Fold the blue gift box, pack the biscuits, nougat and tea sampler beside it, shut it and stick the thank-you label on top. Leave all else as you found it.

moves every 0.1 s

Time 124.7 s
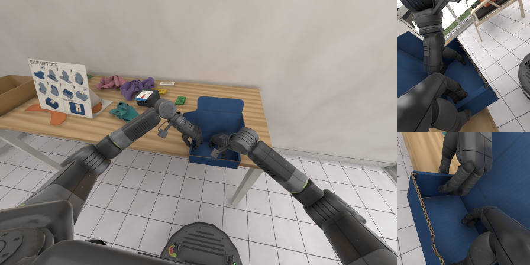C548 R521636340500600500453500588079t515500624i523593626m506595625r490541565l478539559e591608271 L491627344498600501401498515003t515462623i524443624m505443624r490459560l479460554e410594303 E510545

L498497501498500488500r500499497l500499498
L499497501499500491500
hold
Lt503475488r500499498l500499499
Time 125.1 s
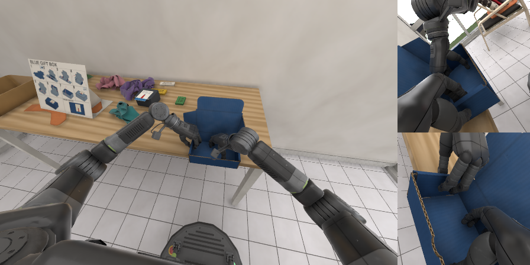C548 R521636340500600500453500588079t515500624i523593626m506595625r490541565l478539559e591608271 L491627344511599499402511516003t515461622i524442625m505442624r490458557l478459552e408597300 E510545

hold
hold
L500501500499500495500t502478490i497512495m501512494r500499499l500499499
L499505501498500490500t501482493i498510497m501510495
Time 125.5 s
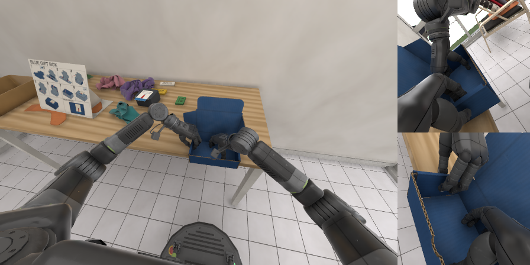C548 R521636340500600500453500588079t515500624i523593626m506595625r490541565l478539559e591608271 L490628344515599499402515515003t515461622i523442625m506442625r490457556l478458551e407597300 E510545

L499507500498500491500t501485495i498509497m500508496
L500509500t500488496m499508496
L501512500t500490496i499509496m499508496
L501514500t500491497i499508497m499508496
